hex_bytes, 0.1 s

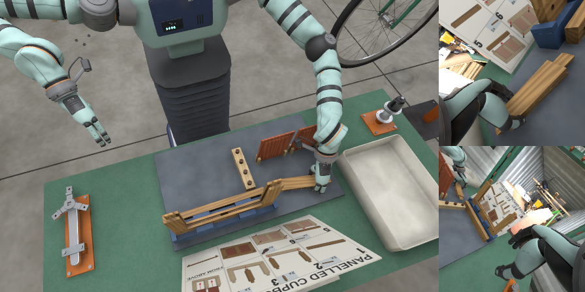R -308 550 323, 11 98 -16, 59 -19 -78, 47, tips 12 10 105, 18 69 105, 4 69 105. L 295 802 284, -1 99 14, -12 -14 98, 31, tips 13 -18 104, 17 -61 105, 3 -62 105. Base. Camera 832, -1 89 46, 100 2 0

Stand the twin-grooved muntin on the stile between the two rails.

8008008008008008006978008008008008008008008008008028067CF800800800CC1800800800800800800800800800800800800
